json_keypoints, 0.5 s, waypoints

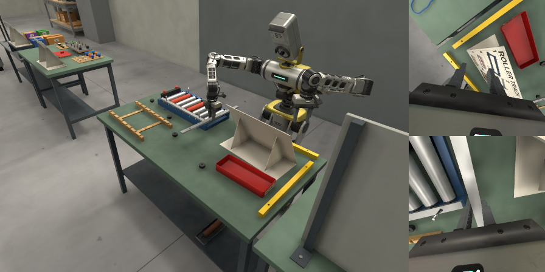R 478 -217 116, 0 0 -100, 2 100 0, 22. L 429 329 318, 0 0 -100, 72 -69 0, 47. Base. Camera 1467 769 937, -56 -60 -57, -73 68 0
{"right": {"points": [477.8, -217.4, 236.2, 478.0, -237.9, 116.2, 478.7, -196.3, 116.3]}, "left": {"points": [429.5, 329.6, 438.2, 453.6, 306.1, 318.3, 405.3, 352.5, 318.2]}, "base": [0.0, 0.0, 0.000]}

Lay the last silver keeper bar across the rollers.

{"right": {"points": [407.5, -302.8, 272.3, 402.3, -311.7, 152.3, 411.5, -294.0, 152.3]}, "left": {"points": [429.4, 329.5, 438.3, 453.5, 306.1, 318.4, 405.2, 352.5, 318.3]}}
